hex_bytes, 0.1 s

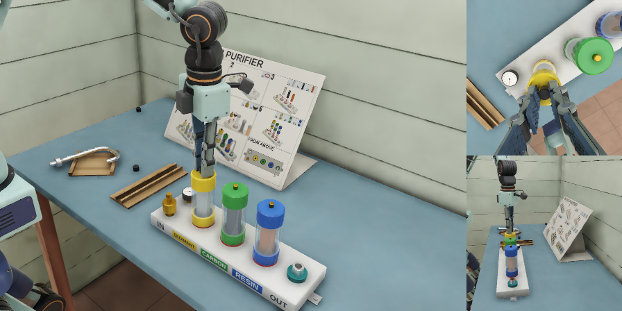R -41 448 697, 0 100 0, 52 0 -86, 16. Base. Camera 1471, 2 52 85, 100 -4 0

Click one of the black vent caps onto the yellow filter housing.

8007FF7F3800800800F07800800800
